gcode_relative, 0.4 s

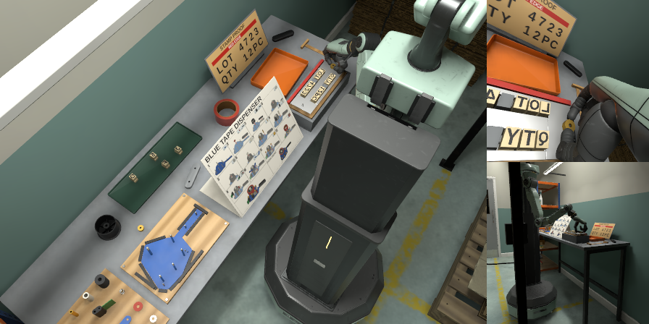R 489 353 940, 0 0 -100, 43 90 0, 7, tips 21 37 128, 24 74 130, 8 52 85, -13 49 76. Base. Camera -706 -65 2296, 40 30 -87, 57 -82 -2

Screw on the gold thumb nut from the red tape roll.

G91 G1 X0.3 Y2.0 Z0.5 A-0.2 B-0.3 C34.7 S10.4
M100 (thumb) -0.1 -3.3 0.5
M100 (index) -0.1 2.2 0.3
